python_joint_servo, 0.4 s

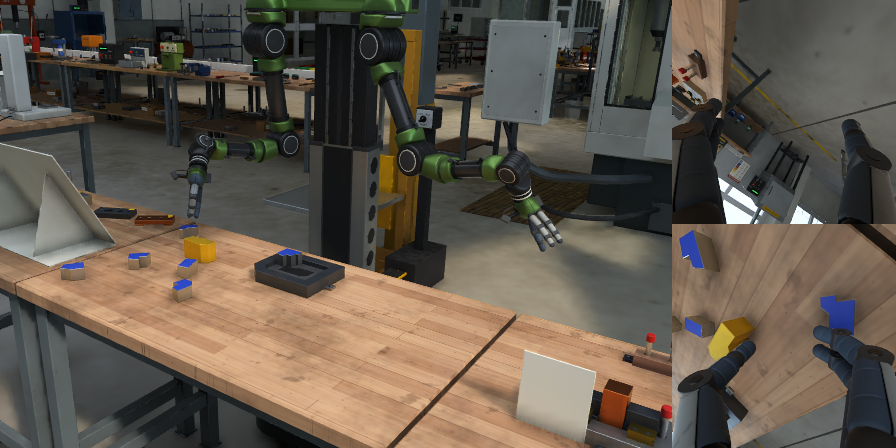R joints 20 -17 117 -130 62 -68, 467 -250 997, 37 10 -92, -74 -57 -36, 63, tips 0 -41 146, 12 40 146, -12 40 147. L joints 70 23 80 -27 -95 -35, 246 825 1027, 19 62 -77, -83 -32 -46, 126, tips 0 75 145, 12 -74 147, -12 -74 147. Torso joints 783. Base. Camera 1988 1062 1621, -84 -44 -32, -47 88 2
right.servo_j([0.355, -0.305, 2.048, -2.262, 1.078, -1.192])
right.gripper.move(0.063)
right.move_thumb(0.000, -0.041, 0.146)
right.move_index(0.012, 0.040, 0.146)
right.move_middle(-0.012, 0.040, 0.147)
left.servo_j([1.215, 0.393, 1.397, -0.476, -1.650, -0.617])
left.gripper.move(0.126)
left.move_thumb(0.000, 0.075, 0.145)
left.move_index(0.012, -0.074, 0.147)
left.move_middle(-0.012, -0.074, 0.147)
torso.move(0.783)
base.move(0.000, 0.000, 0.000)

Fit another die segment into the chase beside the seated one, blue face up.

right.servo_j([0.387, -0.195, 2.022, -2.513, 1.413, -1.045])
right.move_index(0.012, 0.040, 0.147)
left.servo_j([1.213, 0.393, 1.397, -0.476, -1.651, -0.616])
